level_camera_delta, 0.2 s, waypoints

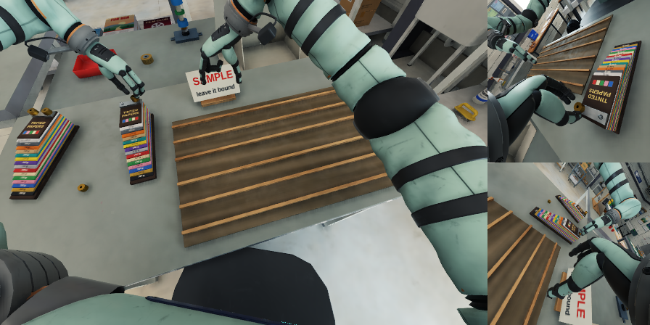R -64 271 379, 0 100 0, -100 0 -2, 50, tips 13 -3 104, 12 82 105, 5 36 62. L -319 317 402, -1 100 -1, -96 -1 26, 23, tips 12 -22 104, 19 -57 105, 5 -58 105. Base. Head 9 49. Camera 423, -3 87 48, 100 3 0

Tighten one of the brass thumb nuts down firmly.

R500500500500500500499t499501500i500500500m500501499 L501499500502448500501t500500500i500500500m500500500
